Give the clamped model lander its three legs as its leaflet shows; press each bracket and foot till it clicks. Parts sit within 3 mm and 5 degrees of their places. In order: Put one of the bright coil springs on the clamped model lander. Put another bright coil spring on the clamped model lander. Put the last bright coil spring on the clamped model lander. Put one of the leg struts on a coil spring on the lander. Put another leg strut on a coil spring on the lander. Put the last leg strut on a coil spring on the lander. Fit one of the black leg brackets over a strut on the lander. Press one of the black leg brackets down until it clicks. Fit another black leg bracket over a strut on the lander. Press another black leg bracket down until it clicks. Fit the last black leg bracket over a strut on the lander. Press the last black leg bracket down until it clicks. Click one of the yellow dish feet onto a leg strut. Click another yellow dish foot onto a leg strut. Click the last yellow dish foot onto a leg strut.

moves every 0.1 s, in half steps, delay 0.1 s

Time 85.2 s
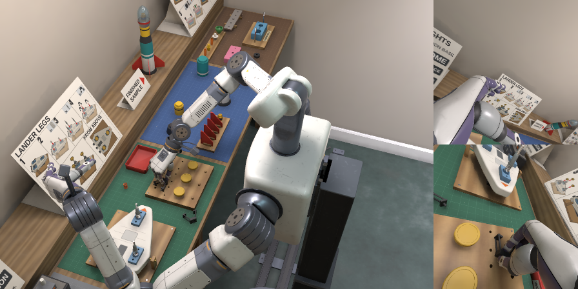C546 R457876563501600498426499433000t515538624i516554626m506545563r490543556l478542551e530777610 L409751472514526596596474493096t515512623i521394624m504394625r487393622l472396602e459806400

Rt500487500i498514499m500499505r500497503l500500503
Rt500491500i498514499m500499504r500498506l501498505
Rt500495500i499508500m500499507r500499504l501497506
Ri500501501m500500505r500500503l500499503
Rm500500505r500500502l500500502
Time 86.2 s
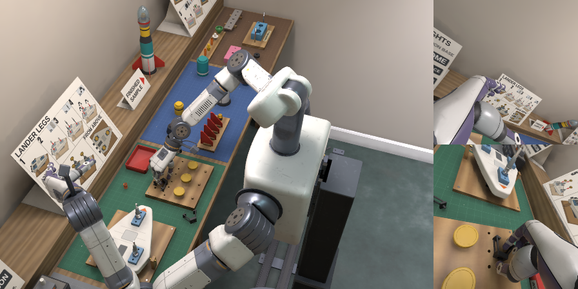C546 R457873563501600498426499433013t515527624i515566626m507543574r490540564l479539559e530776610 L409751472514526596596474493096t515512623i521394624m504394625r487393622l472396602e459806400

R500466500
hold
hold
hold
R498494502495518495500t500495500i500506500
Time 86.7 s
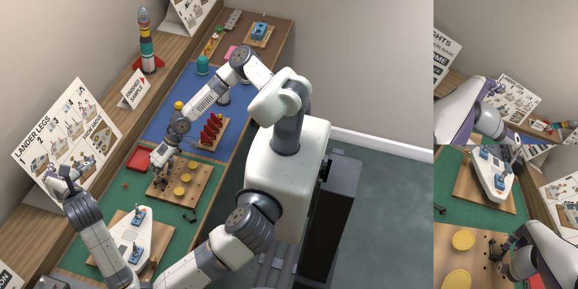C546 R457868563501600498426499433013t515527624i515566626m507543574r490540566l479539560e532772612 L409751472514526596596474493096t515512623i521394624m504394625r487393622l472396602e459806400

R501490504490536492500e503480503
R504490507486550491500t500495500e509482506
R506498507484554491500e524504509
R504502509482558492500e541530512
R506504509480558492500
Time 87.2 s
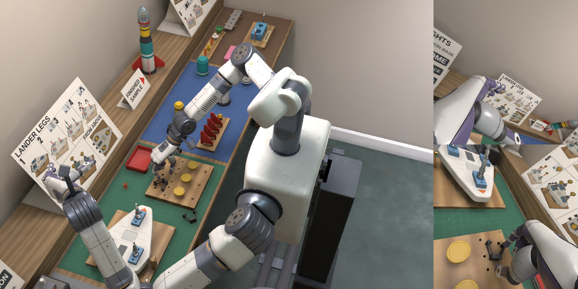C546 R458867563505599488409499459021t515521624i515572626m507543574r490540566l479539560e533770613 L409751472514526596596474493096t515512623i521394624m504394625r487393622l472396602e459806400

R506504511480558494500
R506502509481558498500
R506502509482558500500
R508504510480558500500
R508502510480556502500
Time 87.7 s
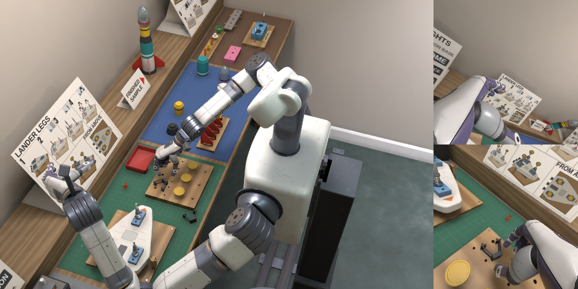C546 R459867565498596471400500505021t515521624i515572626m507543574r490540566l479539560e546782614 L409751472514526596596474493096t515512623i521394624m504394625r487393622l472396602e459806400

R508504510480556504500
R509502506481556508500
R509504506481558508500
R507506505484556510500
R504510501486550509500e521542481
